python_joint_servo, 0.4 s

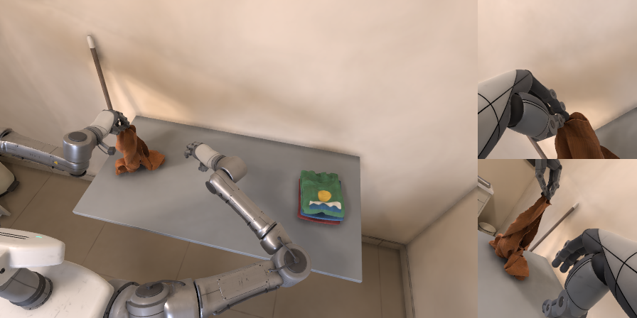R joints 47 67 -40 121 85 -32 -2, 639 -147 193, 27 45 -85, 43 74 52, 53, tips 13 16 134, 25 85 135, 7 86 135, -11 86 131. L joints 94 64 -86 134 27 -85 104, 649 122 310, 54 0 -84, -84 -3 -54, 0, tips 20 -55 130, 27 -59 136, 7 -59 136, -11 -52 132. Torso joints 693. Base. Camera -4 -466 1104, 60 13 -79, 23 -97 1
right.servo_j([0.825, 1.172, -0.694, 2.110, 1.485, -0.562, -0.042])
right.gripper.move(0.053)
right.move_thumb(0.013, 0.016, 0.134)
right.move_index(0.025, 0.085, 0.135)
right.move_middle(0.007, 0.086, 0.135)
right.move_ring(-0.011, 0.086, 0.131)
left.servo_j([1.643, 1.109, -1.495, 2.341, 0.475, -1.475, 1.809])
left.gripper.move(0.000)
left.move_thumb(0.020, -0.055, 0.130)
left.move_index(0.027, -0.059, 0.136)
left.move_middle(0.007, -0.059, 0.136)
left.move_ring(-0.011, -0.052, 0.132)
torso.move(0.693)
base.move(0.000, 0.000, 0.000)

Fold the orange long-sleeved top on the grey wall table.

right.servo_j([0.796, 1.225, -0.652, 2.152, 1.481, -0.527, 0.003])
right.gripper.move(0.054)
right.move_thumb(0.012, 0.016, 0.134)
right.move_ring(-0.011, 0.086, 0.132)
left.servo_j([1.673, 1.158, -1.474, 2.346, 0.373, -1.367, 1.762])
left.move_thumb(0.022, -0.077, 0.117)
left.move_index(0.021, -0.039, 0.126)
left.move_middle(0.006, -0.047, 0.130)
left.move_ring(-0.011, -0.053, 0.132)
